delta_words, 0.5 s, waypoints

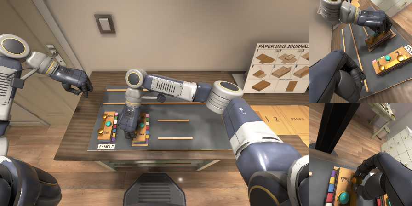R -85 513 217, 0 100 0, -34 0 -94, 15, tips 15 31 124, 24 61 126, 6 61 125, -10 43 56, -22 42 50. L -293 410 333, 1 100 0, -100 1 -9, 0, tips 21 -44 81, 17 -48 124, 6 -44 74, -10 -40 66, -22 -39 59. Base. Head 0 54. Camera 1478, 0 81 58, 100 0 0

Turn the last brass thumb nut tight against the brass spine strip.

R down 4 tipaway 0 close 15t502515495i498491497m500493497r500500500l500500500 L right 0t501500501i500501500m500500500r500500500l500501501 B500500500
